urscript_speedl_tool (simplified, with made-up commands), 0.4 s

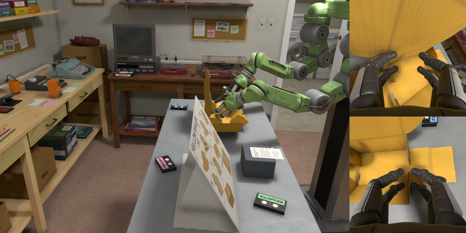R 297 550 1511, -56 82 -9, -1 10 99, 14, tips 18 -15 147, 18 15 147, -18 15 147, -18 -15 147. L 210 537 1336, -58 56 59, 42 -41 81, 45, tips 18 31 146, 18 -31 146, -18 -30 147, -18 31 146. Base. Camera 1522, 0 40 92, 100 -1 0

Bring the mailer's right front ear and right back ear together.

right: speedl(in_tool([-0.001, 0.000, 0.004, 0.00, 0.00, 0.00]), a=5)
right: rq_move(254)
right: set_thumb([0.000, 0.014, 0.000])
right: set_index([0.000, -0.012, 0.000])
right: set_middle([0.000, -0.012, 0.000])
right: set_ring([0.000, 0.012, 0.000])
left: speedl(in_tool([0.000, 0.000, 0.000, 0.00, 0.00, 0.00]), a=5)
left: rq_move(164)
left: set_thumb([0.000, 0.000, 0.000])
left: set_index([0.000, 0.000, 0.000])
left: set_middle([0.000, -0.003, 0.000])
left: set_ring([0.000, 0.000, 0.000])
set_base([0.000, 0.000, 0.000])
